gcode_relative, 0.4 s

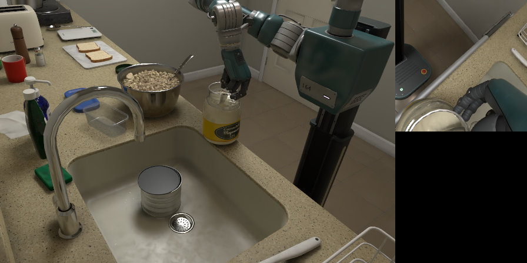R 317 -148 366, 6 -35 -93, -19 91 -36, 31, tips 15 24 124, 24 71 126, 7 70 125, -10 40 66, -21 39 60. Camera 942 525 824, -50 -66 -56, -82 57 7

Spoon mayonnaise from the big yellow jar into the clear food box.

G91 G1 X-2.5 Y13.1 Z-0.6 A-0.8 B-0.2 C0.2 S27.6
M100 (index) -0.1 -1.6 -0.4
M100 (middle) 0.0 -0.5 0.1
